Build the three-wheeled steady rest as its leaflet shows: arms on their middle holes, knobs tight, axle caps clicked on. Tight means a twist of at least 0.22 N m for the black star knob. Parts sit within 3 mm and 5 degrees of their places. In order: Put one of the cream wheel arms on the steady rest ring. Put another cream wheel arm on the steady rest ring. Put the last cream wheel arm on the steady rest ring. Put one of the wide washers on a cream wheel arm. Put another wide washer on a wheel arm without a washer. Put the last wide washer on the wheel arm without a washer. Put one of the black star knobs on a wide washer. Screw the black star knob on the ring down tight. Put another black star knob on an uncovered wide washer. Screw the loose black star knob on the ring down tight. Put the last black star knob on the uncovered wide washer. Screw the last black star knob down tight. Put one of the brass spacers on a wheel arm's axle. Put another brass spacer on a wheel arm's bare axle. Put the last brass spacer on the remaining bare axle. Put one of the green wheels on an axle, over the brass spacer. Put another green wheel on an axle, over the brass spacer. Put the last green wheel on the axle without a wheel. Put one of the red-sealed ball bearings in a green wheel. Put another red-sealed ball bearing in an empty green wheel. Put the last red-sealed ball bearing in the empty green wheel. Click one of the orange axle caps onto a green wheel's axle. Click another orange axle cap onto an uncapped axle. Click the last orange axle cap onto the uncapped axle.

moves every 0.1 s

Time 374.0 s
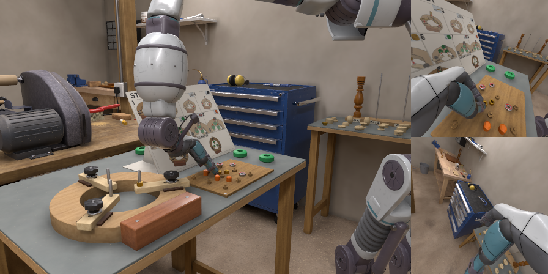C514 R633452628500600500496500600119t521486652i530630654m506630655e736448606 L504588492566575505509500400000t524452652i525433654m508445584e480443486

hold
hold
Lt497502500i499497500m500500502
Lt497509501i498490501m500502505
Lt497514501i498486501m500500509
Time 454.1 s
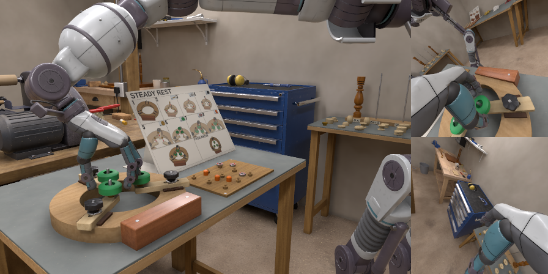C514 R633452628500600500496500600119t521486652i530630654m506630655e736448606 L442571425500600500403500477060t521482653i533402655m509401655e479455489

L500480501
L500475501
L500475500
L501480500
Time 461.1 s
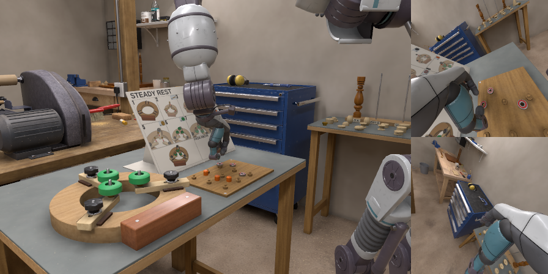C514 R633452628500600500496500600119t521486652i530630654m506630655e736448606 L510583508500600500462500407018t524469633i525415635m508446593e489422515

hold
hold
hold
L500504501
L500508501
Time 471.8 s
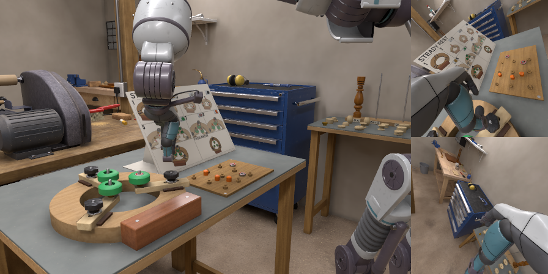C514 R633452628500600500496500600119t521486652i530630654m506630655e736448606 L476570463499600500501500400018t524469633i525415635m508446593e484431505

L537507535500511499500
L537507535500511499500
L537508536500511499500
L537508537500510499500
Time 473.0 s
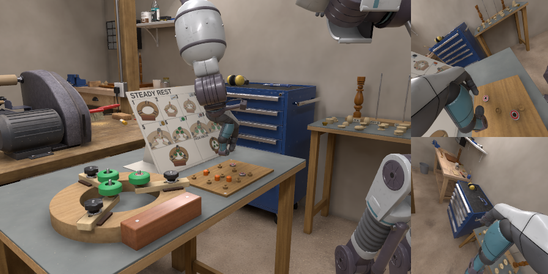C514 R633452628500600500496500600119t521486652i530630654m506630655e736448606 L518580507500600499463499407018t524469633i525415635m508446593e491419516

L513512519
L508512511
L504510506
L501506503
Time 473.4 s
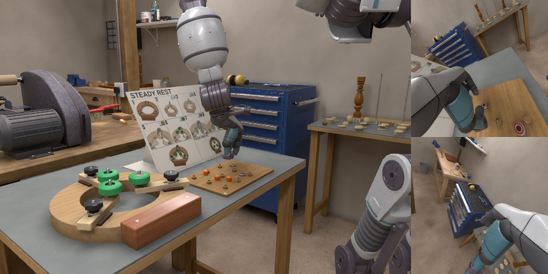C514 R632452628500600500496500600119t521486652i530630654m506630655e736448606 L522585512500600500463500407018t524469633i525415635m508446593e489422513

L500503501
L500502500
hold
hold
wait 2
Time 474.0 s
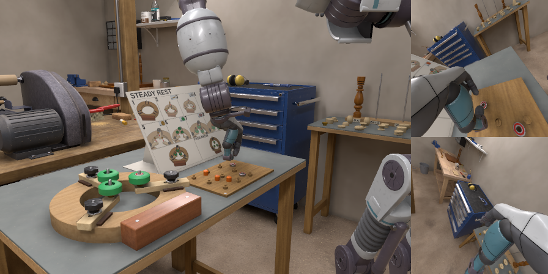C514 R633452628500600500496500600119t521486652i530630654m506630655e736448606 L522586513500600500463500407018t524469633i525415635m508446593e488423513

L500504499
L500508499e497508499
L500510500
L500509500
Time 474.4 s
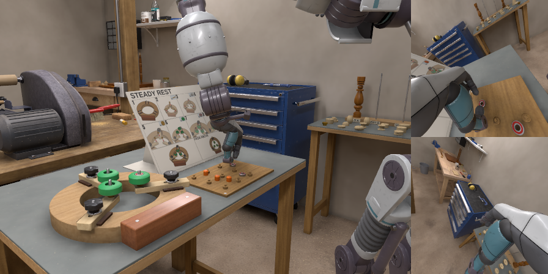C514 R633452628500600500496500600119t521486652i530630654m506630655e736448606 L522588512500600500462500407018t524469633i525415635m508446593e487426512

L501508501
L501508500
L500506500
L500504500
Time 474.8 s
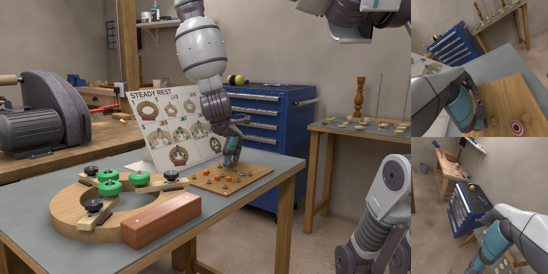C514 R633452628500600500496500600119t521486652i530630654m506630655e736448606 L522591512500600500463500407018t524469633i525415635m508446593e486429510

L500502500
hold
hold
Lt500499500i500503500
Lt500497500i500505500
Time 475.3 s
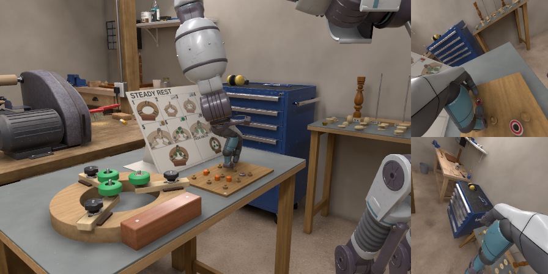C514 R633452628500600500496500600119t521486652i530630654m506630655e736448606 L522592512500600500463500407017t524468633i525415635m508446593e485430510

L500501500
Lt500497500i500505500
Lt500497500i500505500
hold
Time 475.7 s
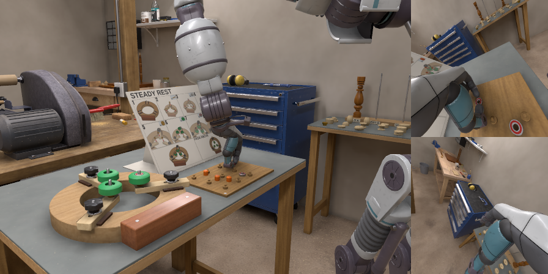C514 R633452628500600500496500600119t521486652i530630654m506630655e736448606 L522592512500600500463500407010t524464633i526422635m508446593e485430510

Lt500497500i500505500
Lt500497500i500505500
Li501505500
Lt500502500i500501500
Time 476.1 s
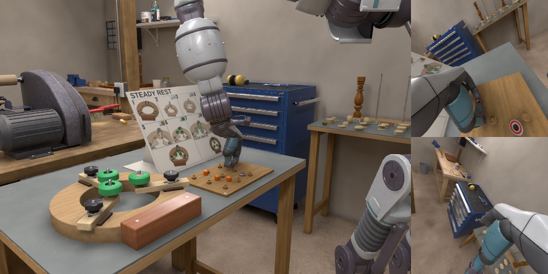C514 R633452628500600500496500600119t521486652i530630654m506630655e736448606 L522592512500600500463500407006t524462633i527426636m508446593e485430510

Lt500500499i500502498m500500499
Lt500498499i500502498m500501496
hold
Lt500496499i500503499m500500496
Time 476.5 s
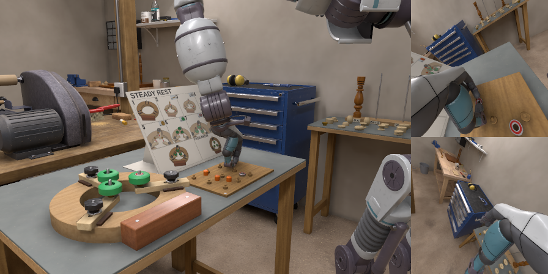C514 R633452628500600500496500600119t521486652i530630654m506630655e736448606 L522592512500600500463500407006t524463633i527427635m509446589e485430510

Lm500500496
Lt501496499m500500496
Lm500500496
L499499500
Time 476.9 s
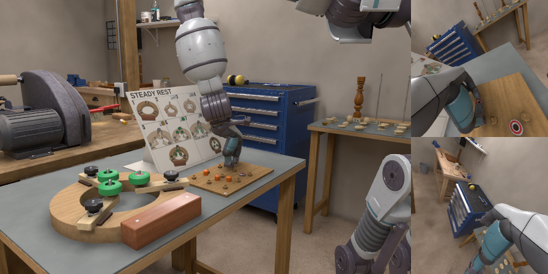C514 R633452628500600500496500600119t521486652i530630654m506630655e736448606 L522592512500600500463500407006t524463633i527427635m509446584e485430510

L500498500m500500497
L500496500
L500494500m500499497
L500491500
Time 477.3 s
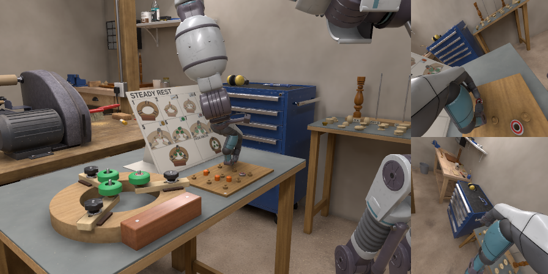C514 R633452628500600500496500600119t521486652i530630654m506630655e736448606 L522590512500600500463500407006t524462633i527427635m509446582e486428511

L500487500
L497485496
L491485489
L482487481500502500500
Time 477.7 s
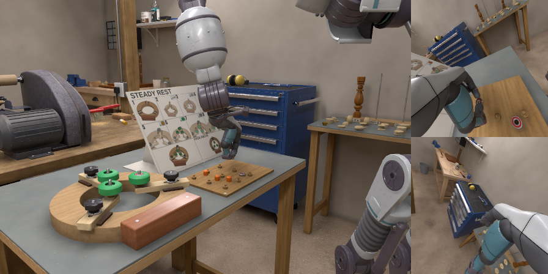C514 R633452628500600500496500600119t521486652i530630654m506630655e736448606 L519584509500600500462500407006t524462633i527427635m509445581e489423513

L476490474500506500500e504496510
L471492469500509500500
L467492465500512500500
L465491462500514500500
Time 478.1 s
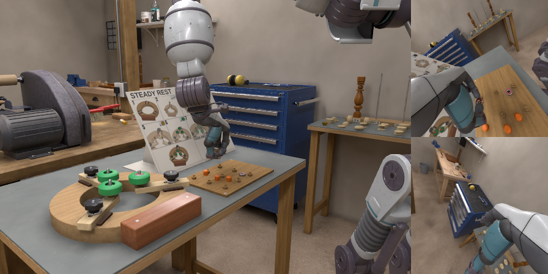C514 R633452628500600500496500600119t521486652i530630654m506630655e736448606 L506580496500600500449500414006t524462633i527427635m509445581e490422517

L465491460499515500500
L465490460499515500500
L465489461499515500500e497510503
L466488462499516500500e496513501
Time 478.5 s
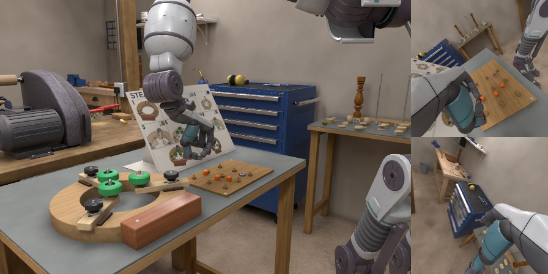C514 R633452628500600500496500600119t521486652i530630654m506630655e736448606 L492575480500600500432500427006t524462633i527427635m509445581e489425517

L466488462499517500500e496511499
L466488462500517500500e495513496
L465488461500516501500
L465488462499517501500
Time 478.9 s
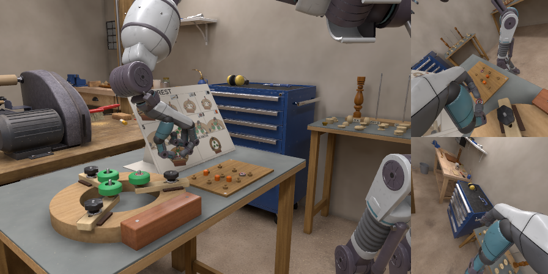C514 R633452628500600500496500600119t521486652i530630654m506630655e736448606 L477569464500600501416500446006t524462633i527427635m509445581e487430516

L466488461499517501500
L466489462499517500500
L465490462499516500500
L465492461500516501500
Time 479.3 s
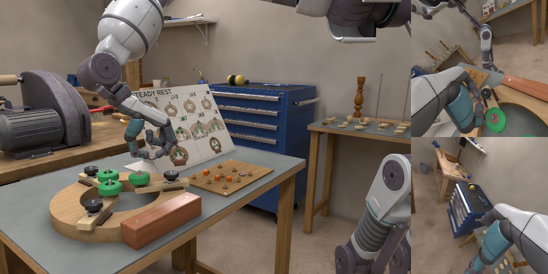C514 R633452628500600500496500600119t521486652i530630654m506630655e736448606 L464565450501600500406501465006t524462633i527427635m509445581e484436510

L465494461500516501500
L466497463499516501500
L469500466499514501500
L474503472499511501500
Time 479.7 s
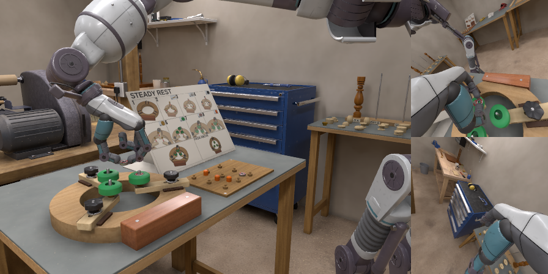C514 R633452628500600500496500600119t521486652i530630654m506630655e736448606 L448563432501600500401501489006t524462633i527427635m509445581e481444502

L479507478500508501500
L486509485500505501500
L492510491
L496508497
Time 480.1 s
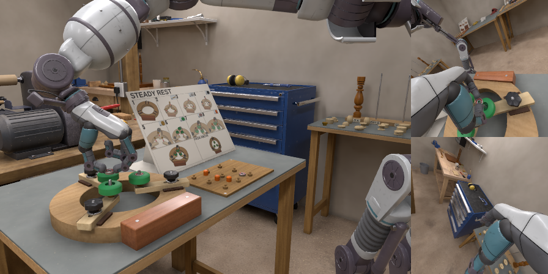C514 R632452628500600500496500600119t521486652i530630654m506630655e736448606 L443566427501600500400501495006t524462633i527427635m509445581e480450495

L499506499
hold
hold
hold
L500501500
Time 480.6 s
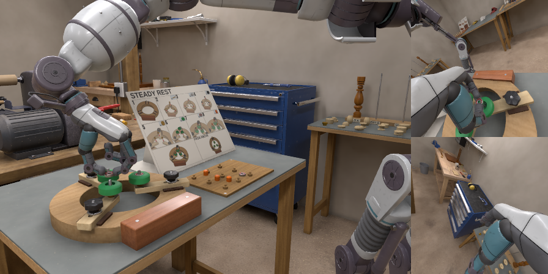C514 R633452628500600500496500600119t521486652i530630654m506630655e736448606 L442568427500600500400500495006t524462633i527427635m509445581e479451494

hold
hold
hold
L500502500
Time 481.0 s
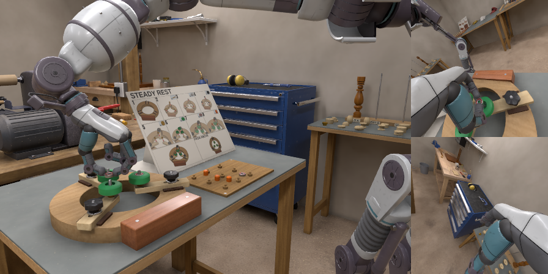C514 R633452628500600500496500600119t521486652i530630654m506630655e736448606 L442568427500600500400500495006t524462633i527427635m509445581e479451494

L500504500
L500505500
L499504500
L499504500
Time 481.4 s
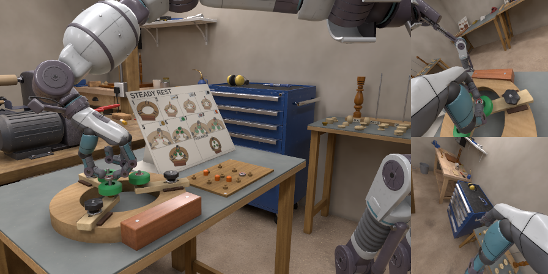C514 R633452628500600500496500600119t521486652i530630654m506630655e736448606 L442570426500600500400500495006t524462633i527427635m509445581e479452493

L500504501
L500503501
L500503500
hold
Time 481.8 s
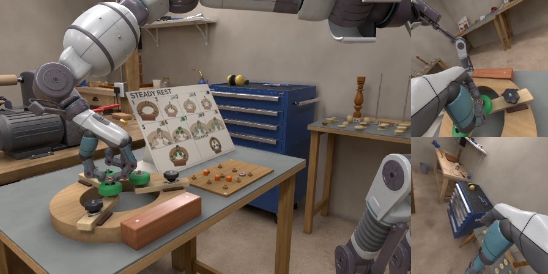C514 R633452628500600500496500600119t521486652i530630654m506630655e736448606 L442571427500600500400500495006t524462633i527426635m509445581e479452493

hold
L500501500
hold
hold
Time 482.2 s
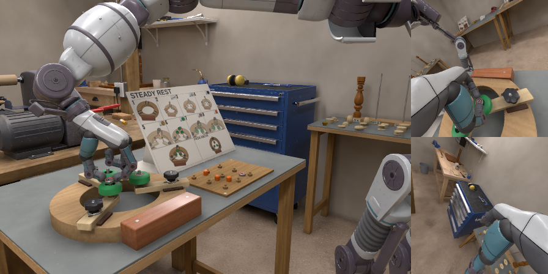C514 R633452628500600500496500600119t521486652i530630654m506630655e736448606 L442572427500600500400500495006t524462633i527426635m509445581e479452493

hold
L500502500
L500505500
L500505500
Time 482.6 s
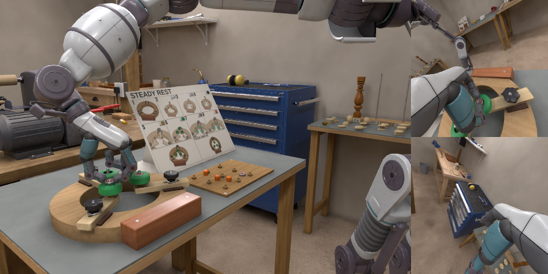C514 R633452628500600500496500600119t521486652i530630654m506630655e736448606 L442573427500600500400500495006t524462633i527426635m509445581e479453492

L500504499
hold
hold
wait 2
Lt500498499i500502499
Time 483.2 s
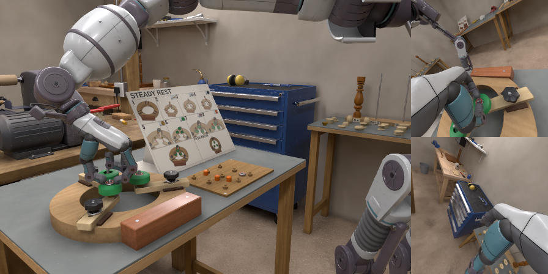C514 R633452628500600500496500600119t521486652i530630654m506630655e736448606 L442574427500600500400500495006t524462633i527426635m509445581e479453492

Lt501500500i500501500
Lt500501500i500499500
hold
Lt500502500i500498500
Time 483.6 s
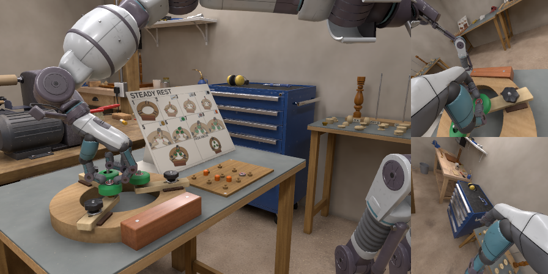C514 R633452628500600500496500600119t521486652i530630654m506630655e736448606 L442574426500600500400500495007t524463633i527426635m509445581e479453492

Lt500502500i500498500
Lt500505500i499494500m500500501
Li499490500m500501506
Lt500502500i499493500m500501509
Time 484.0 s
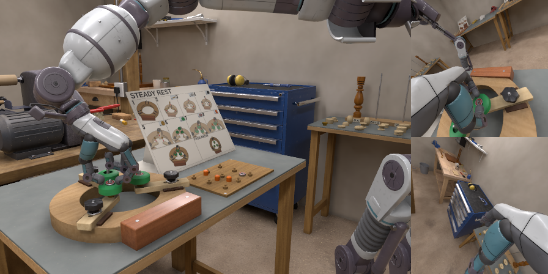C514 R633452628500600500496500600119t521486652i530630654m506630655e736448606 L442574426500600500400500495012t524466633i526422635m509445581e479453492

Lm500501509
L500498500t500501500i500497500m500500506
L500495500i500498500
L500490501m500499502
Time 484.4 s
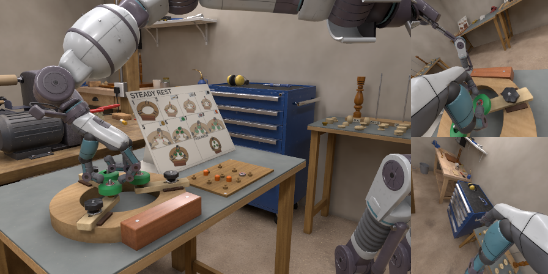C514 R632452628500600500496500600119t521486652i530630654m506630655e736448606 L442573426500600500400500495017t524468633i526415635m509446591e479453492

L501485502500498500500
L503481505500495500500
L507479509500491500500e502490515
L514482515500488500500
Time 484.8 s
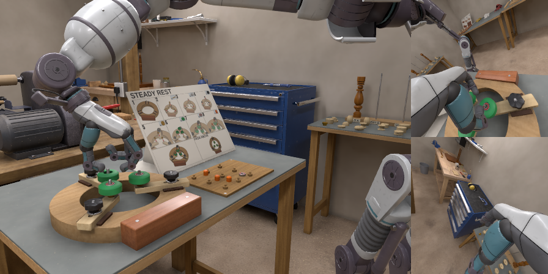C514 R633452628500600500496500600119t521486652i530630654m506630655e736448606 L444565429500600500401500488018t524468633i526415635m509445593e480449497

L520489522500486500500
L525496528500484499500
L529501531501482499500
L533505532501481499500
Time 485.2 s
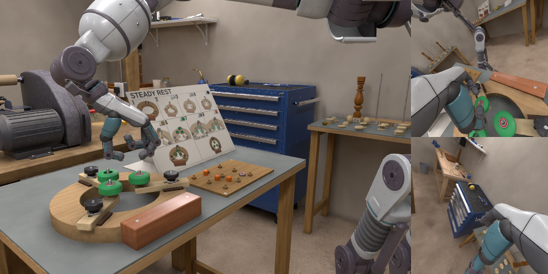C514 R633452628500600500496500600119t521486652i530630654m506630655e736448606 L452562438499600499405499469018t524468633i526415635m509445593e482442504

L535507532501480499500
L536507531501480499500
L536507529501481499500
L538508529501481499500e505488511
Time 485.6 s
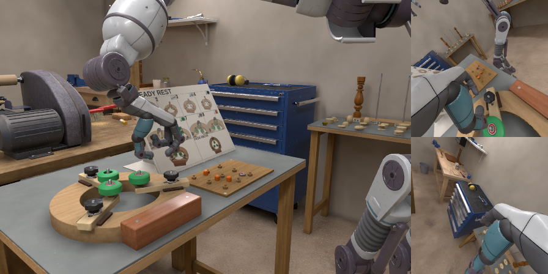C514 R633452628500600500496500600119t521486652i530630654m506630655e736448606 L467565451500600500418499443018t524468633i526415635m509445593e484435510

L538507528500481500500e505489511
L539507527500481500500e505488508
L539506527501481499500e504489504
L540507526501480499500e503492502
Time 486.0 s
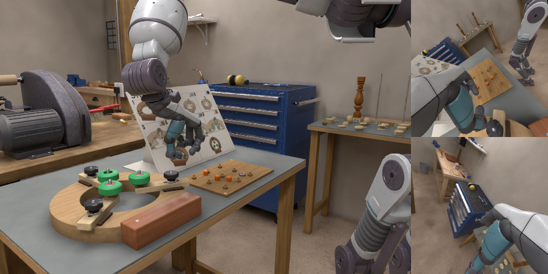C514 R633452628500600500496500600119t521486652i530630654m506630655e736448606 L486569464500600499440499420018t524468633i526415635m509445593e486429514

L540507526501481500500
L541508526501481500500
L541509526501481499500
L541510526501481499500
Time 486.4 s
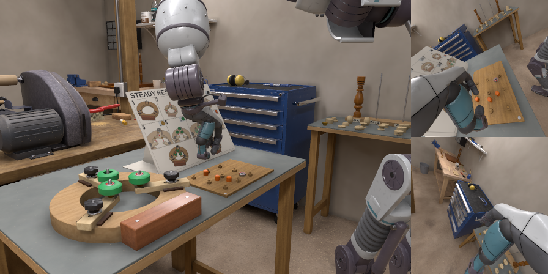C514 R633452628500600500496500600119t521486652i530630654m506630655e736448606 L503572475500600500465500406018t524468633i526415635m509445593e487426513

L541511525500481500500
L539512524500481500500e497507491
L535514522501483500500
L529515518501486500500
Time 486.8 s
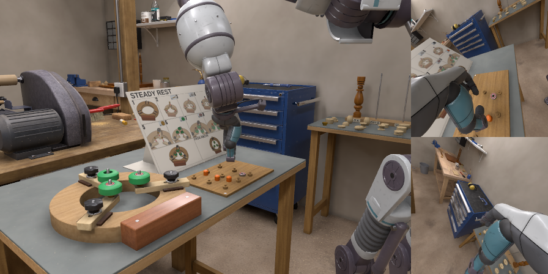C514 R633452628500600500496500600119t521486652i530630654m506630655e736449606 L518577484500600499489499401018t524468633i526415635m509445593e486428509

L521515515501489500500
L514515508500492499500
L508513504500495500500
L504509502
